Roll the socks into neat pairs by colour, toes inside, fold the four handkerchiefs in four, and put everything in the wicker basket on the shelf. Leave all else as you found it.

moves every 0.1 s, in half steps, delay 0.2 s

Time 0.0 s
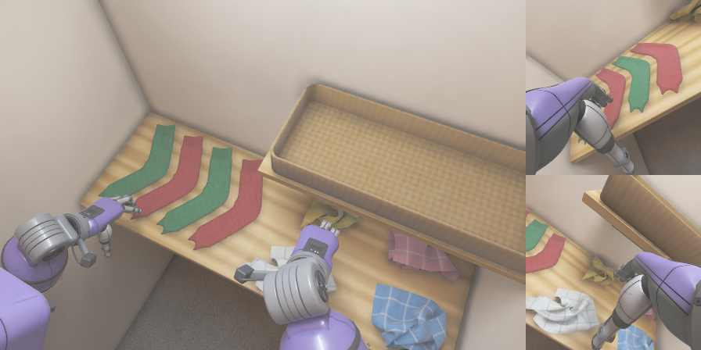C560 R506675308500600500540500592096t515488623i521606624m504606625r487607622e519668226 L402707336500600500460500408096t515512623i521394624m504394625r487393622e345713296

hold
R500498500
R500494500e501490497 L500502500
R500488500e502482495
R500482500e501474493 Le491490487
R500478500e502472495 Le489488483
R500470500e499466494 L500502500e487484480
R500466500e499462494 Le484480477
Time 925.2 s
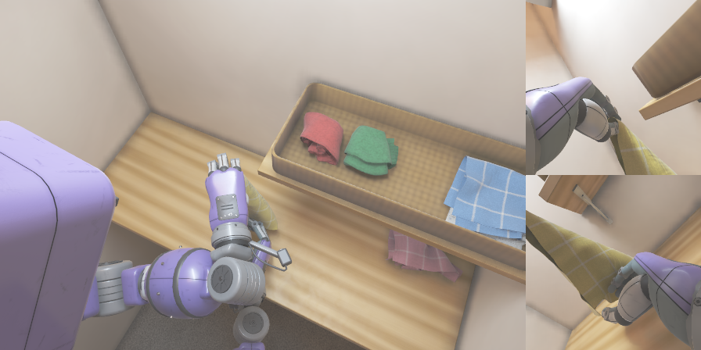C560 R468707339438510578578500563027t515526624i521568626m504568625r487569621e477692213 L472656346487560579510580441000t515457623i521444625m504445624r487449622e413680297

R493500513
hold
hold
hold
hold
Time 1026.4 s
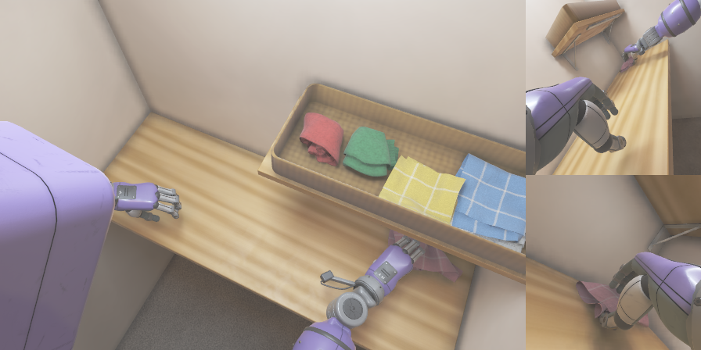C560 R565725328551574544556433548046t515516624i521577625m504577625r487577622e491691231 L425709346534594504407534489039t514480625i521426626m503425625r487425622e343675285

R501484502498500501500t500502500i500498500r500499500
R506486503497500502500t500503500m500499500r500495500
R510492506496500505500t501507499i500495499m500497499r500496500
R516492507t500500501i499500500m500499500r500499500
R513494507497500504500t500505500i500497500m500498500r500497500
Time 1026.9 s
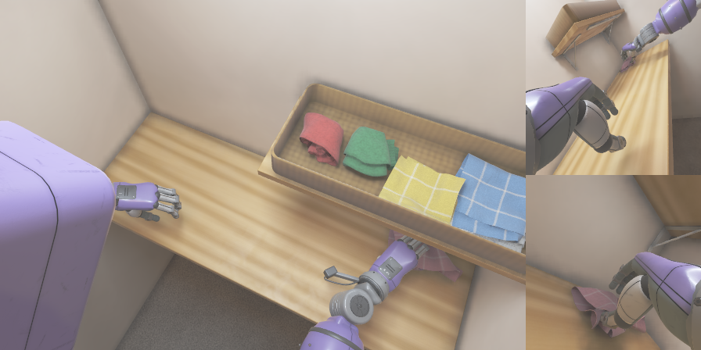C560 R566722328549576542558435549041t515519624i521575625m504575625r487574622e496690229 L425709346534594504407534489039t514480625i521426626m503425625r487425622e343675286

R509496504t499498501i500500501r500503500
hold
R500500500t500498500
hold
R500500500t500502500i500499500r500498500
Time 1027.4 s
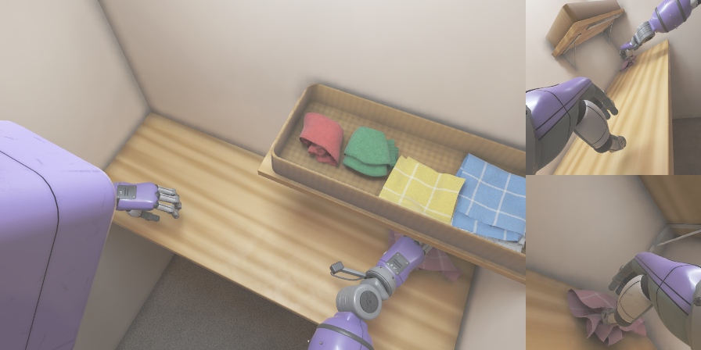C560 R568720330548578541559437550037t515521625i521573626m504573625r487573622e500688230 L425709346534594504407534489039t514480625i521426626m503425625r487425622e343675286

R504502500t500501500m500499500
R506502499498500501500t500503500i500497500m500498500r500497500
R508502498t500504499i500497499m500499500r500494500
R506504499499500503500t501509499i500495499m500498500
R503504498499500503500t500504500i500496500m500496500r500497500
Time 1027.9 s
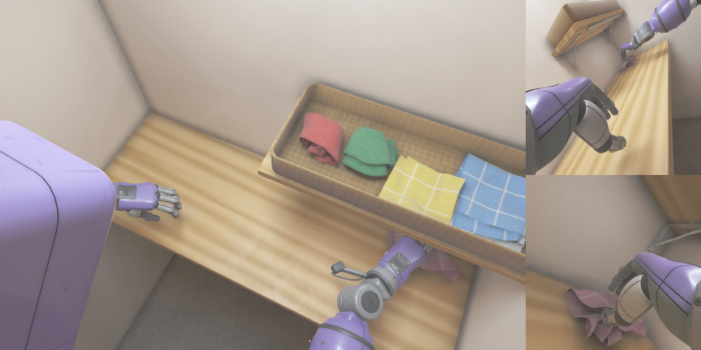C560 R569721330547578540560438551032t515523624i521570625m504571625r487570622e501688230 L425709346534594504407534489039t514480625i521426626m503425625r487425622e343675286

R498504497t500503500i500497500m500495500r500497500
R495504496498500501500t499502500i500497500m500495500r500497500
R494504497t500503500i500496500m500495500r500494500
R494504497498500501500m500495500r500495500
R494506497t500503500i500496500m500495500r500494500
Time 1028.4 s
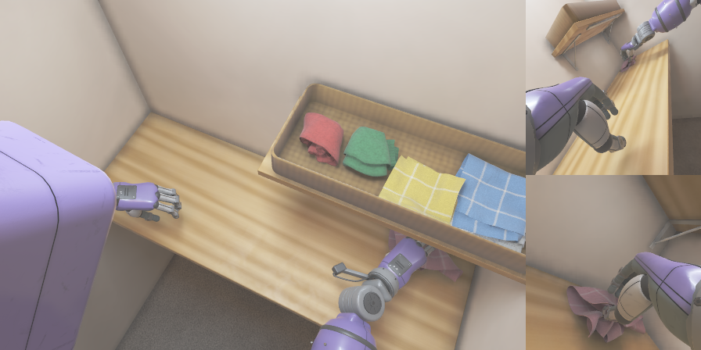C560 R569722329546579540561439551022t515529624i521565625m504566625r487565622e501688229 L425709346534594504407534489039t514480625i521426626m503425625r487425622e343675286

R495504496498500501500t500503500i500496500m500495500
R496502497499500503500t500503500i500496500m500495500r500494500
R496502497499500503500t500503500i500496500m500495500r500494500
R498502497498500501500t500503500i500495500m500495500r500494500
R499502498498500501500t500503500i500495500m500495500r500494499
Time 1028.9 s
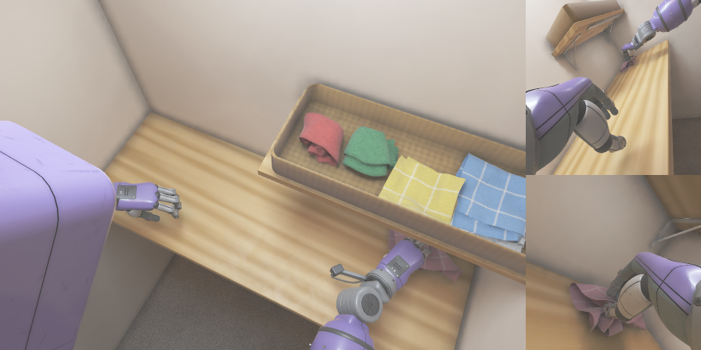C560 R568723328545580539561440552011t515533624i521559625m504558625r487556622e501688228 L425709346534594504407534489039t514480625i521426626m503425625r487425622e343675286

Rt500504500i500495500m500495500r500494499
Ri500495500m500495500
R500496500t499504500i500495500m500495500
R498484497498500501500t499504500i500495499m500495500
R494474494496500505500t500505500i500494499
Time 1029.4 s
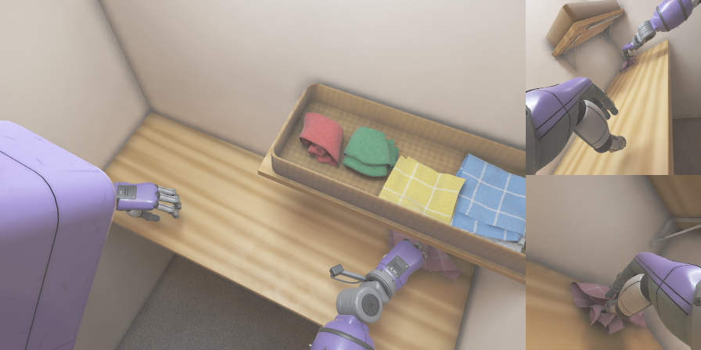C560 R568723328544581538562441552000t515537624i521552626m504551626r487548621e501688228 L425709346534594504407534489039t514480625i521426626m503425625r487425622e343675286

R494468494494500506500t500507499
R493468495494500506500t501508497m500496498
R495478496t501515495i499491497m501494497
Rt502522492i498488495m501492496
hold
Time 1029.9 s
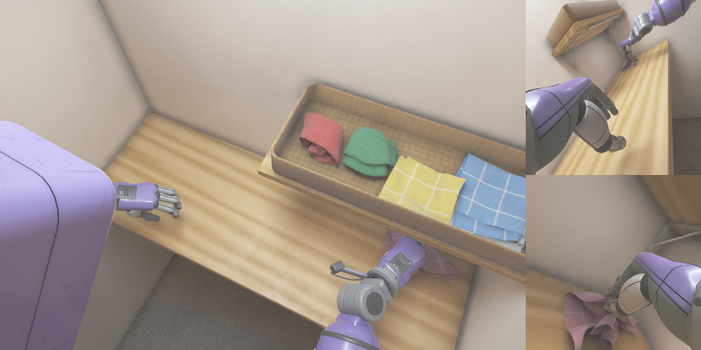C560 R566716326542584535564445554000t515537625i521550625m504549626r487547621e505686225 L425709346534594504407534489039t514480625i521426626m503425625r487425622e343675286

hold
hold
hold
R488486495500498500500
R478472489500496500500
R471464484
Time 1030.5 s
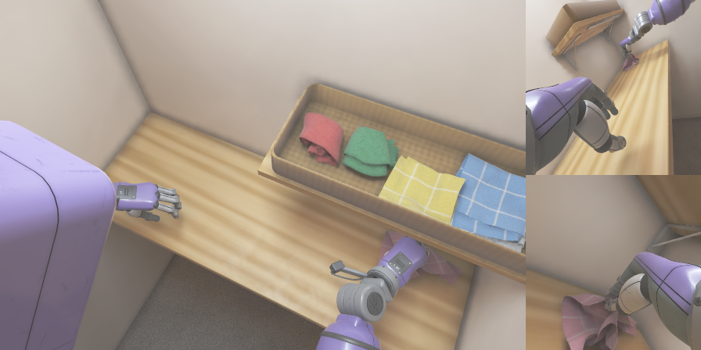C560 R565715326541584535564446555000t514538625i520550626m504549626r487547621e506686224 L425709346534594504407534489039t514480625i521426626m503425625r487425622e343675285

R473464485501496502500e509496472
R473464485e510494474
R473464485500496500500 L500500500
R469466485
R464468486501496497500
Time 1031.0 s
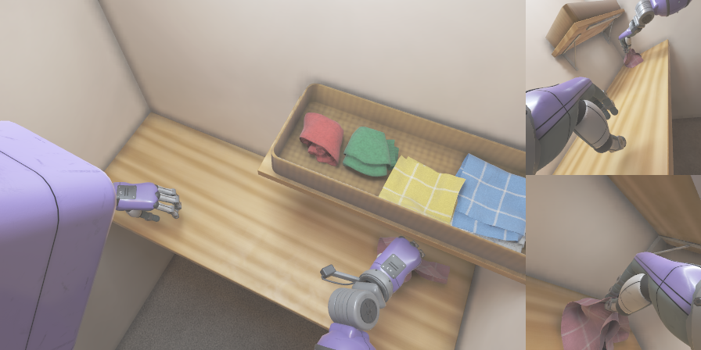C560 R558706322540584537562446556000t514538625i520550626m504549626r487547621e507685217 L425708346534594504407534490039t514480625i521426626m503425625r487425622e343675286

R462468485
R462468485503496498500
R462468485503496498500
R464470486
R479482491
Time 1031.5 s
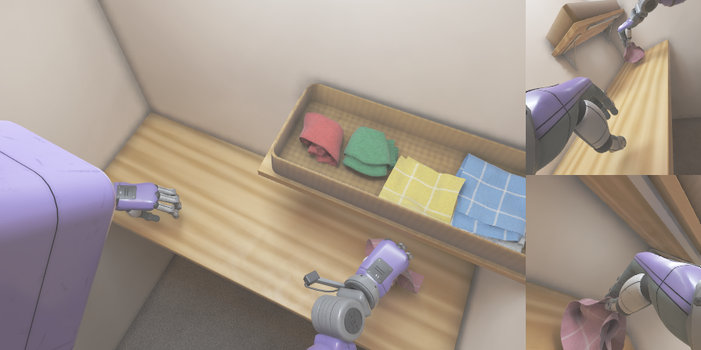C560 R550698319540583539560444557000t514538625i520550626m504549626r487547621e506686212 L425709346534594504407534489039t514480625i521426626m503425625r487425622e343675285

R492494498502500499500
R500500500
hold
hold
hold
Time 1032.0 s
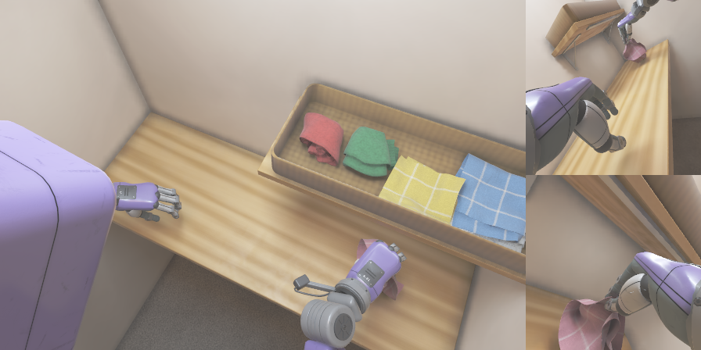C560 R546695317541582541559443557000t514538625i520550626m504549626r487547621e504686210 L425709346534594504407534489039t514480625i521426626m503425625r487425622e343675285

hold
hold
hold
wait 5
R471488498499494507500t502518494i500489496m501493497
R444476495502488515500t502515495i500491497m501494497
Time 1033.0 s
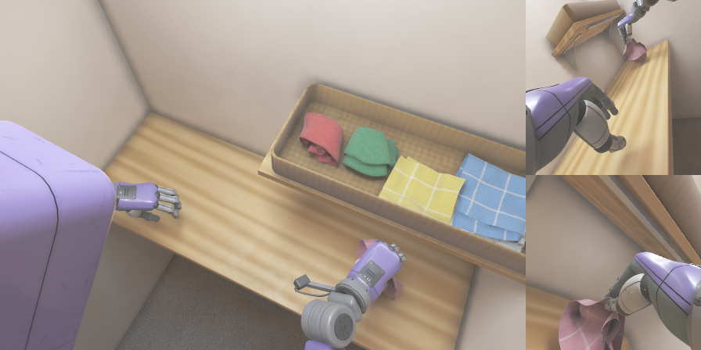C560 R546695317541582541559443557000t514538625i520550626m504549626r487547621e504686210 L425709346534594504407534489039t514480625i521426626m503425625r487425622e343675285

R430470494504486519500t502514496m500495497e506494485
R430470494505486520500t501513496i499493497
R430470494503486521500t501512496
R431472495503486521500t501511497
R434478505504490523500t501510497i500493498m501495498
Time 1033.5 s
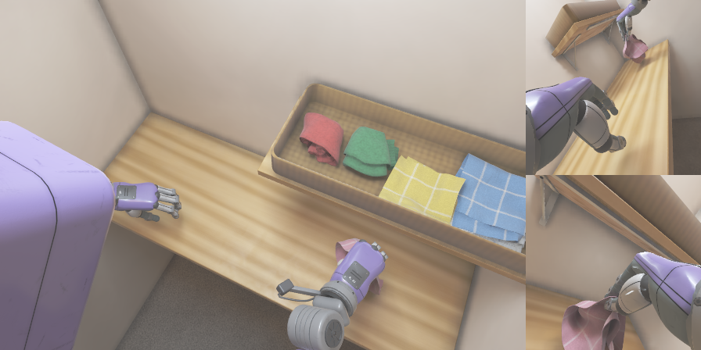C560 R531689316525585546560449562000t514538625i521551626m503549627r487547621e504685207 L425709346534594504407534490039t514480625i521426626m503425625r487425622e343675285

R439484518504492523500
R441486526505494525500t501509497
R442488528503494526500e487510537
R443488525503494526500
R443486525505494525500
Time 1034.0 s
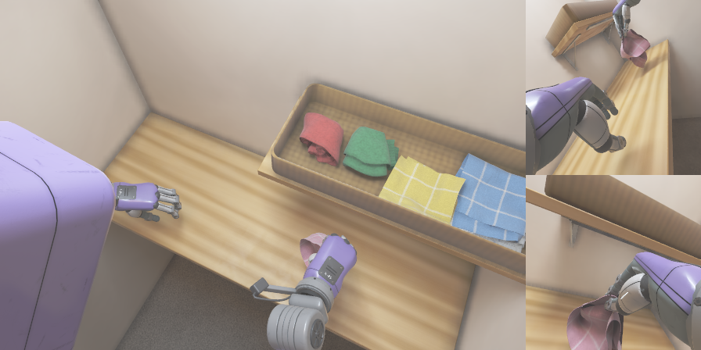C560 R514684319504587550565460565000t515538625i522550626m504549627r487547621e500688213 L425709346534594504407534489039t514480625i521426626m503425625r487425622e343675285

R443488525505494525500
R442488528505494525500
R443492530504496523500
R442494531506498522500e468508532
R442494531506500519500e486504528
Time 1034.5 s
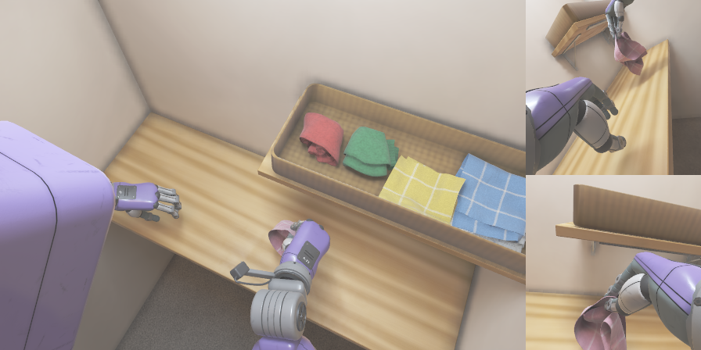C560 R500681325484584552568471567000t515538625i522550626m504549627r487547621e495690220 L425709346534594504407534489039t514480625i521426626m503425625r487425622e343675285

R444494531508500518500e509498525
R446494530508500518500e509496525
R446496530506500519500e505496525
R444496531506498519500e507494528
R446496530506498519500e514494529
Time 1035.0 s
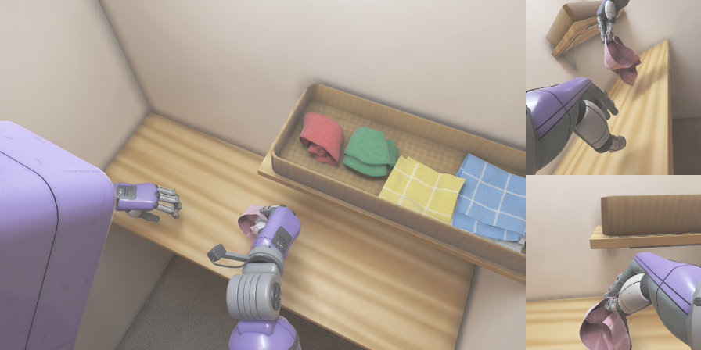C560 R484679334468576557573481566000t515538625i522550626m504549627r487547621e493690229 L425709346534594504407534489039t514480625i521426626m503425625r487425622e343675285

R465498520m501496498e511496519
Re507498508
R500498500501500502500
hold
hold
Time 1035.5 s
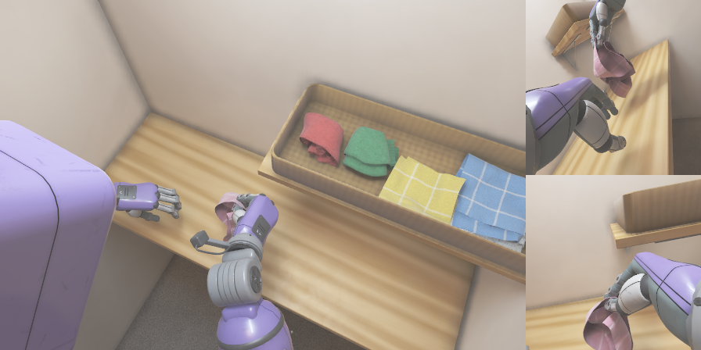C560 R474678339460570559574486566000t515538625i522550626m504549627r487547621e495689233 L425709346534594504407534489039t514480625i521426626m503425625r487425622e343675285

hold
hold
hold
hold
hold
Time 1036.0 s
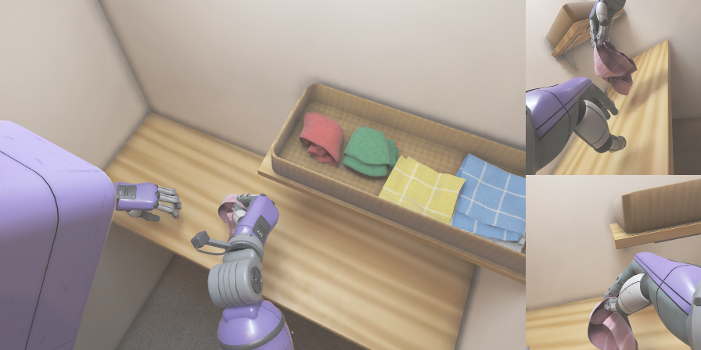C560 R475678339460570559574486566000t515538625i522550626m504549627r487547621e495689233 L425709346534594504407534489039t514480625i521426626m503425625r487425622e343675285

hold
hold
hold
hold
hold
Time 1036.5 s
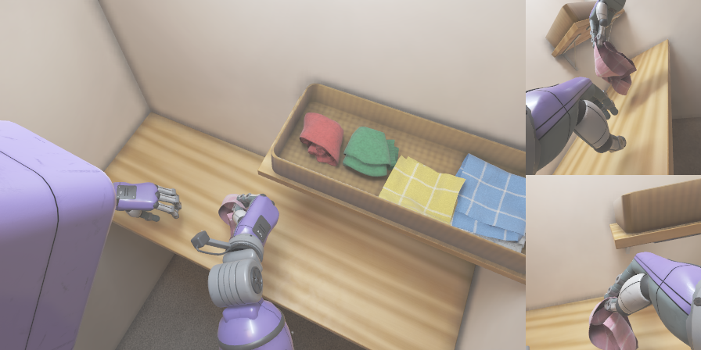C560 R475678339460570559574486566000t515538625i522550626m504549627r487547621e495689233 L425709346534594504407534489039t514480625i521426626m503425625r487425622e343675285

hold
hold
hold
hold
hold
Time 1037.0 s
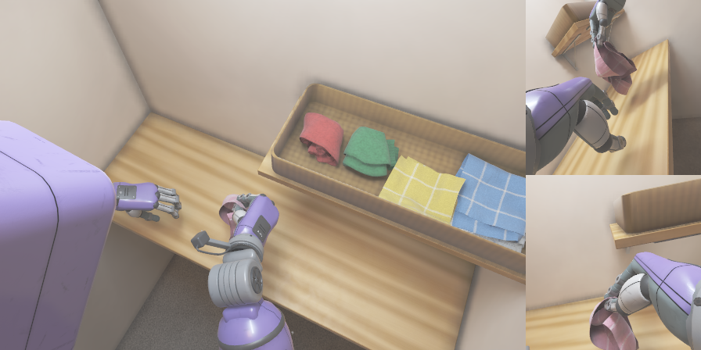C560 R475678339460570559574486566000t515538625i522550626m504549627r487547621e495689233 L425709346534594504407534489039t514480625i521426626m503425625r487425622e343675285

hold
hold
hold
hold
hold
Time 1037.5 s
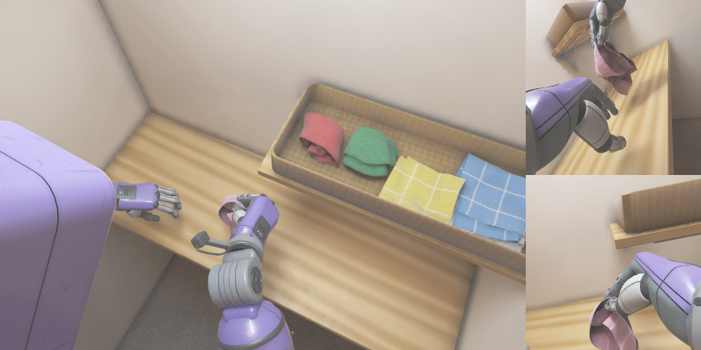C560 R475678339460570559574486566000t515538625i522550626m504549627r487547621e495689233 L425709346534594504407534489039t514480625i521426626m503425625r487425622e343675285

hold
hold
hold
hold
hold
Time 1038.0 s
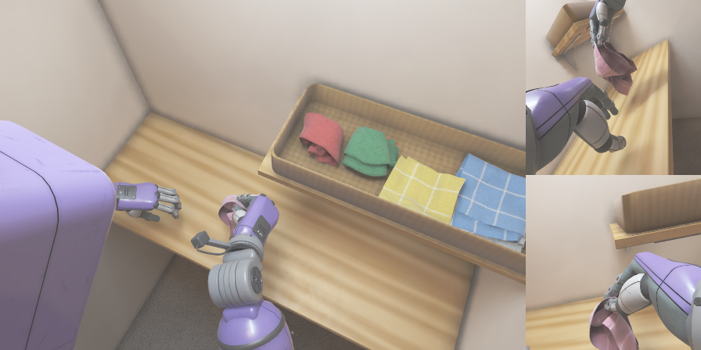C560 R475678339460570559574486566000t515538625i522550626m504549627r487547621e494689233 L425709346534594504407534489039t514480625i521426626m503425625r487425622e343675285

hold
L505498497489492492500
L509494492476484486500e514514483
L511494491470480483500
L511494491468480484500m501501500
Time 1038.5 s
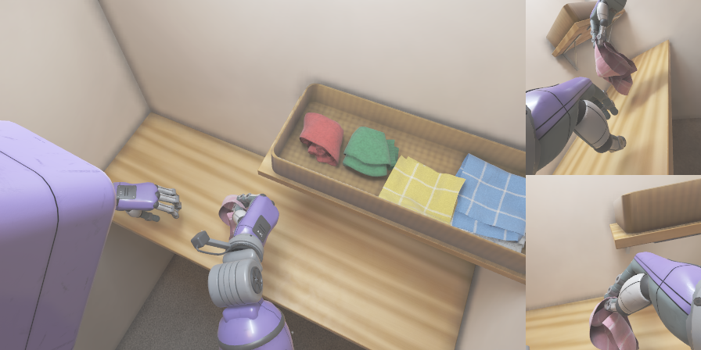C560 R475678339460570559574486566000t515538625i522550626m504549627r487547621e494689233 L426708346535593502407535487039t514480625i521426626m503425625r487425622e344675285

L511496491468478484500
L510494490470480483500
L510494490470480483500
L511494491470480483500
L512496489468480484500
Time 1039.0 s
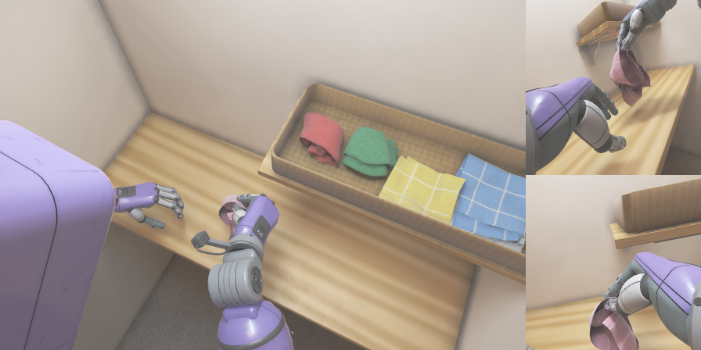C560 R475678339460570559574486566000t515538625i522550626m504549627r487547621e494689233 L429706342552584483419541458039t514480625i521426626m504426625r487425622e347680279

L512496489468480484500r500501500
L510496490470480483500
L512496489470478483500
L512494489470478483500
L512494489470480483500
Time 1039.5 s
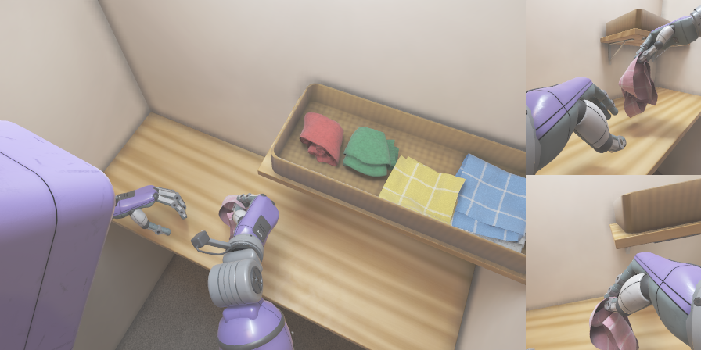C560 R475678339460570559574486566000t515538625i522550626m504549627r487547621e495689233 L433705339567569473435537433039t514480625i521426626m504426625r487426622e350682272

L512496489470480483500
L511498487470480483500t501499500
L511496487470480483500
L511496487470480483500
L514496488470480483500
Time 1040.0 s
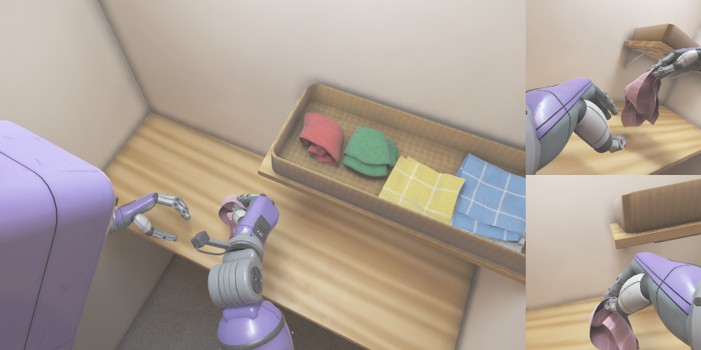C560 R475678339460570559574486566000t515538625i522550626m504549627r487547621e495689233 L436703336582549470454524414038t515480625i521426626m504426625r487426622e353684264

L513498486468480484500
L513496486468480484500
L515494487472480483500
L535492485482486485500
L556490482490490487500
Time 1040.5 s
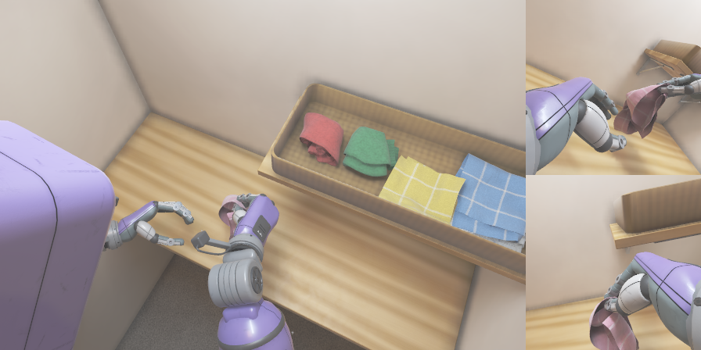C560 R475678339460570559574486566000t515538625i522550626m504549627r487547621e494689233 L440701333593528475473504404038t515479625i521426626m504426625r487426622e356686255

R500500500 L571488483495492487500
L571486483498494488500e529510498
L569486484499494487500e510506513
L565488484498494488500i500501500m500501500e511506512
L552492491498496492500e518508511
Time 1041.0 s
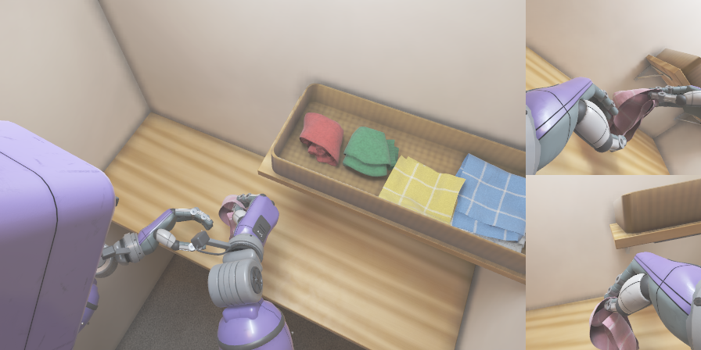C560 R475678339460570559574486566000t515538625i522550626m504549627r487547621e494689233 L455697329597515481481500402038t515479625i521426626m504426625r487426622e364688252

L539496496r500501500e515506514
L531500501e508504518
L529500502t500499500i500501500e509504520
L529502502e511504519
L527502503e512504516
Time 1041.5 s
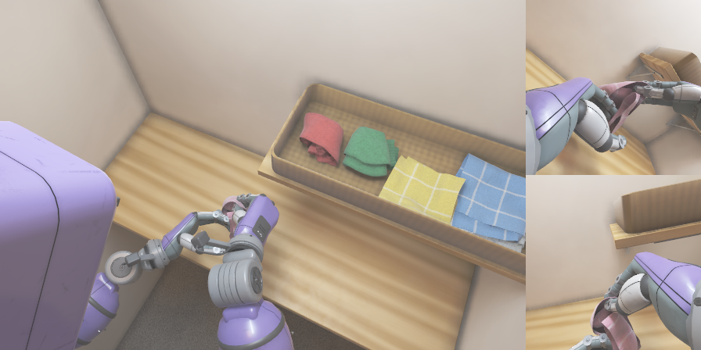C560 R475678339460570560574486566000t515538625i522550626m504549627r487547621e494689233 L466696328598510484484500401037t515479625i521427626m504427625r487427622e367689255

L517500502e508504509
hold
hold
hold
hold
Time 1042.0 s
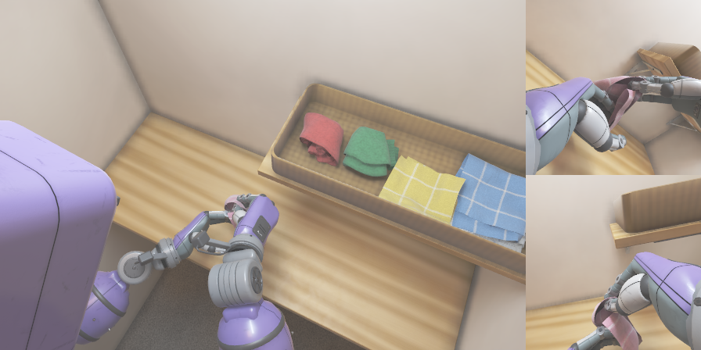C560 R475679339460570559574486566000t515538625i522550626m504549627r487547621e494690233 L471696328598510484484500401036t515479625i521428626m504427625r487427622e369690259

hold
hold
hold
hold
hold
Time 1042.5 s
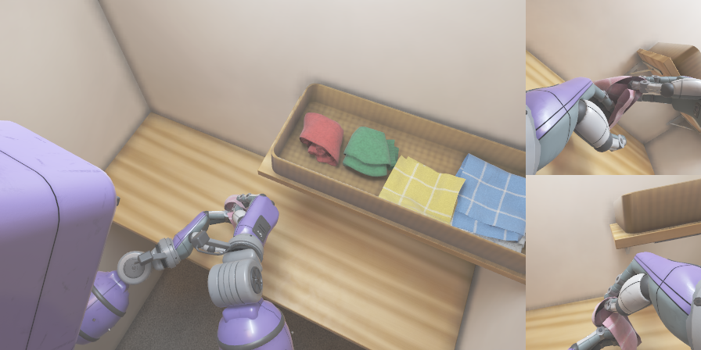C560 R474678339460570559574486566000t515538625i522550626m504549627r487547621e494689233 L471696328598510484483500401036t515479625i521428626m504427625r487427622e369690258

hold
hold
hold
L501500502t500496500i500504500m500505500r500505500
L504500503t500495499i500503499m500501499r500507500
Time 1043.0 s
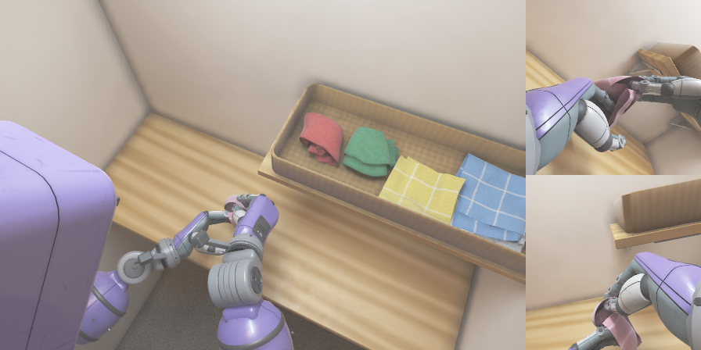C560 R474678339460570559574486566000t515538625i522550626m504549627r487547621e494689233 L471696328598510484483500401036t515479625i521428626m504427625r487427622e369690258

Lt500498500i500503500m500502500r500502500
L504500503t500494500i500505500m500505500r500505500
Lt500491500i500509500m500511500r500506500
L502500503t500496499i500502499m500501499r500505500
Lt500489497i500506498m500502499r500505500
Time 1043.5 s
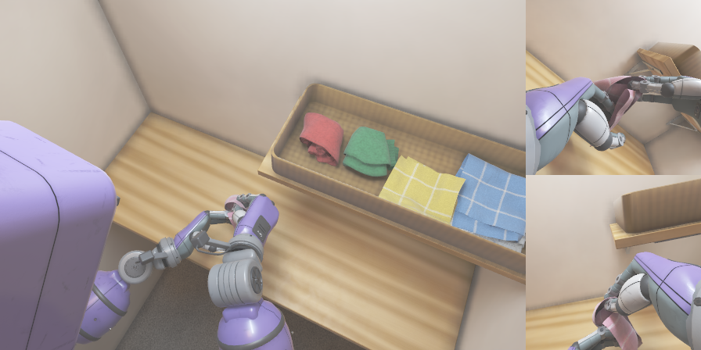C560 R474678339460570559574486566000t515538625i522550626m504549627r487547621e494689233 L472696329598510484483500401025t515473625i521433626m504432625r487433622e370691259

Lt500498500i500504500m500503500r500504500
Li500502501m500505501r500505500
Lt500501502i500501501
Lt500498500i500503500m500504500
Lt500497499i500503499m500501499r500503500
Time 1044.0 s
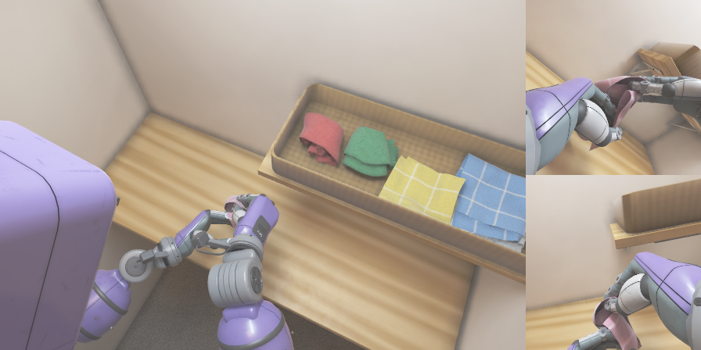C560 R474678339460570559574486566000t515538625i522550626m504549627r487547621e494689233 L472696329598510484483500401012t515466624i521440625m504439625r487441622e370691259

Lt501489496i499507498m500504498r500504500
Lt501483494i499510497m500505498
Lt501484494i499509497
hold
Lt502488495i500509497m500503499r500501500
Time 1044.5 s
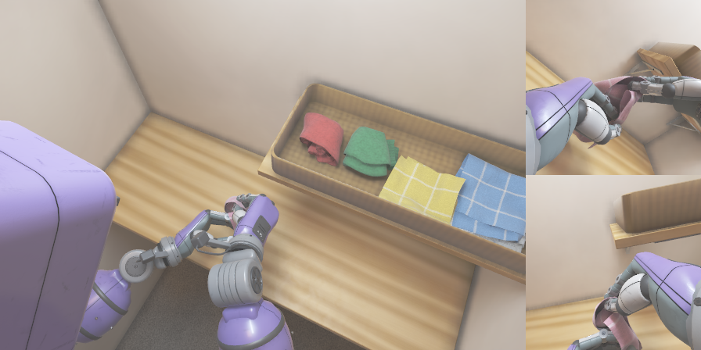C560 R474678339460570559574486566000t515538625i522550626m504549627r487547621e494689233 L472696329598510484483500401000t515458622i521445624m504444624r487446622e370691259

hold
Lt502488495m500503499r500501500
Lm500503499r500501500
Lt501487495i499510496
L499504498r500501500
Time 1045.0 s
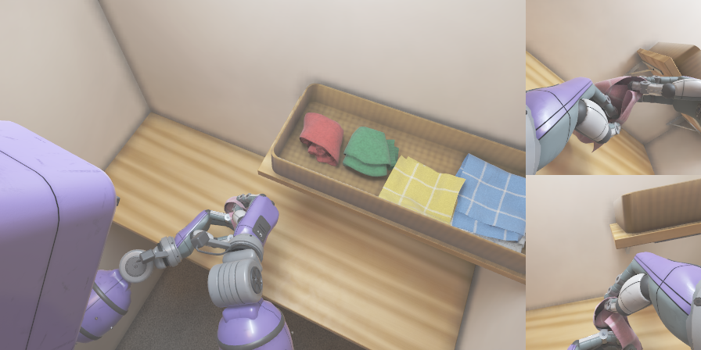C560 R474678339460570559574486566000t515538625i522550626m504549627r487547621e494689233 L472696329598510484483500401000t516457622i521445625m504445624r487447622e370691259

L498510497
L496514497m500503499
L496514497r500501500
L496514497
L496514497501500502500
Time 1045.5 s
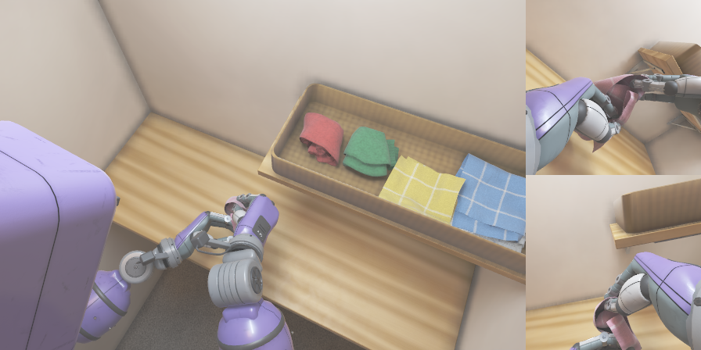C560 R474678339460570559574486566000t515538625i522550626m504548627r487547621e494689233 L472697329598511483483500401000t516457622i521444625m504446624r487448622e369690260

L496514497502502503500i499511496
L496514497
L496514497499502503500
L496514497499502503500t502487495
L497512499
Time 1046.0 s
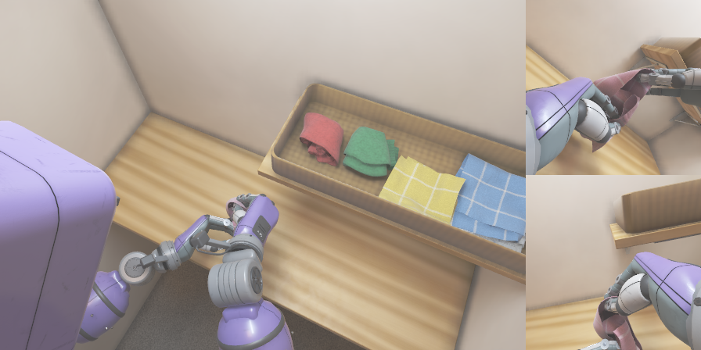C560 R474678339460570559574486566000t515538625i522550626m504548627r487547621e494689233 L471701328598512483483501402000t515457622i521445625m504446624r487449622e367690260

L500506500501500502500
Lt502486495m500503499
Lr500501500
hold
Li499512495m501504498
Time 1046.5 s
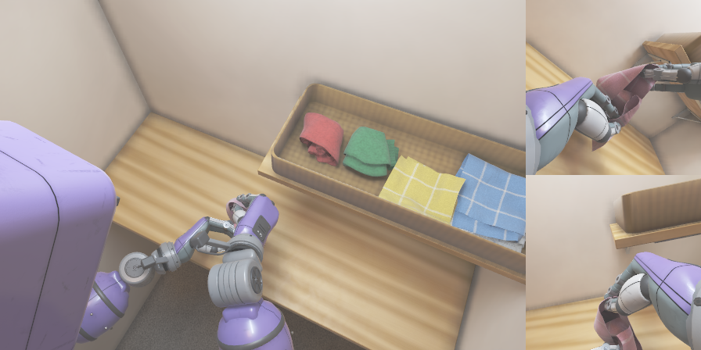C560 R474678339460570559574486566000t515538625i522550626m504548627r487547621e494689233 L470703328597514482482500402000t516456623i522444625m504446624r487449622e367690261

hold
L505506502500502500500
L515518503499504503500t501486494
L526528506500504504500
L529532507500504504500
L529530507501504502500
L529530507501506502500e523504524
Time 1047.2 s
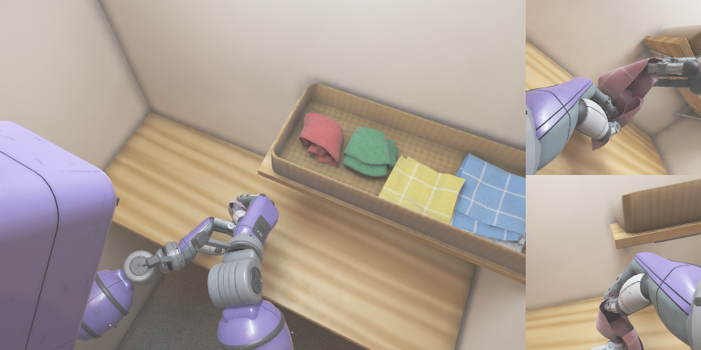C560 R474678339460570559574486566000t515538625i522550626m504548627r487547621e494689233 L473706328597515480480500402000t516456623i522444625m505446624r487450622e369691262

L522524506502504503500t501488495i498511496m500503499e513500527
L511514503t500496498i499506498m499500500r500496500
Lt499505501i499500500m499496501r500492500
Lt500509502i500497500m500495501r500492500
Lt500509502m500495501r500493499
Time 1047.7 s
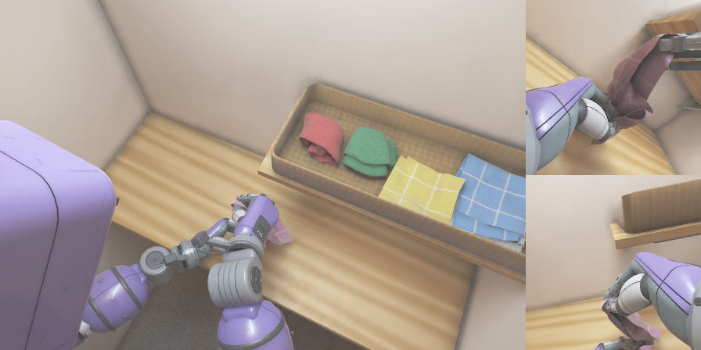C560 R475678339460570559574486566000t515538625i522550626m504548627r487547621e494689233 L479712330596517477477501403000t515457623i521444626m504446624r487449622e375691267

Lr500497500
Lt500506500i500495500m500496500r500495500
Lm500496500
Li500496500
Lm500498500
